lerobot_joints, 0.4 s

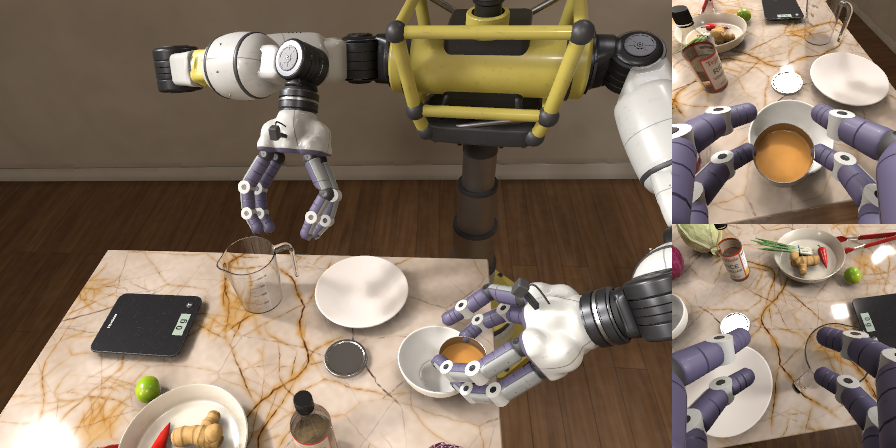R joints 108 58 -83 129 -107 88 -20, 688 -334 1128, 66 1 -75, 1 -100 0, 83, tips 29 -54 234, 29 54 235, -29 54 235, -29 -54 234. L joints 66 17 -33 71 -88 90 -138, 853 43 1040, -2 -81 -58, -100 1 1, 67, tips 29 46 235, 29 -47 234, -29 -50 235, -29 51 235. Torso joints 565. Camera 1413 94 1851, -69 -30 -66, -30 95 -12
{"right_j1.pos": 107.8, "right_j2.pos": 58.0, "right_j3.pos": -82.7, "right_j4.pos": 129.1, "right_j5.pos": -107.2, "right_j6.pos": 87.6, "right_j7.pos": -20.0, "right_grip.pos": 41, "right_thumb_x.pos": 29.5, "right_thumb_y.pos": -54.3, "right_thumb_z.pos": 234.4, "right_index_x.pos": 29.5, "right_index_y.pos": 54.0, "right_index_z.pos": 234.6, "right_middle_x.pos": -29.5, "right_middle_y.pos": 53.9, "right_middle_z.pos": 234.6, "right_ring_x.pos": -29.5, "right_ring_y.pos": -53.8, "right_ring_z.pos": 234.5, "left_j1.pos": 65.9, "left_j2.pos": 17.4, "left_j3.pos": -33.4, "left_j4.pos": 71.2, "left_j5.pos": -88.2, "left_j6.pos": 89.8, "left_j7.pos": -138.5, "left_grip.pos": 33, "left_thumb_x.pos": 29.5, "left_thumb_y.pos": 46.2, "left_thumb_z.pos": 234.7, "left_index_x.pos": 29.5, "left_index_y.pos": -46.7, "left_index_z.pos": 234.4, "left_middle_x.pos": -29.5, "left_middle_y.pos": -50.5, "left_middle_z.pos": 234.8, "left_ring_x.pos": -29.5, "left_ring_y.pos": 50.6, "left_ring_z.pos": 234.8, "t1.pos": 565.1}

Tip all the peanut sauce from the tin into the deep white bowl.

{"right_j1.pos": 108.1, "right_j2.pos": 61.9, "right_j3.pos": -81.7, "right_j4.pos": 133.7, "right_j5.pos": -109.8, "right_j6.pos": 87.3, "right_j7.pos": -18.6, "right_grip.pos": 41, "right_thumb_x.pos": 30.1, "right_thumb_y.pos": -54.2, "right_thumb_z.pos": 233.9, "right_index_x.pos": 29.5, "right_index_y.pos": 54.0, "right_index_z.pos": 234.6, "right_middle_x.pos": -29.5, "right_middle_y.pos": 53.8, "right_middle_z.pos": 234.7, "right_ring_x.pos": -29.5, "right_ring_y.pos": -54.2, "right_ring_z.pos": 234.1, "left_j1.pos": 66.1, "left_j2.pos": 17.6, "left_j3.pos": -33.7, "left_j4.pos": 71.3, "left_j5.pos": -89.0, "left_j6.pos": 89.2, "left_j7.pos": -138.2, "left_grip.pos": 33, "left_thumb_x.pos": 29.5, "left_thumb_y.pos": 46.5, "left_thumb_z.pos": 234.7, "left_index_x.pos": 29.5, "left_index_y.pos": -46.2, "left_index_z.pos": 235.0, "left_middle_x.pos": -29.5, "left_middle_y.pos": -1.0, "left_middle_z.pos": 218.8, "left_ring_x.pos": -29.5, "left_ring_y.pos": 0.1, "left_ring_z.pos": 217.8, "t1.pos": 565.1}
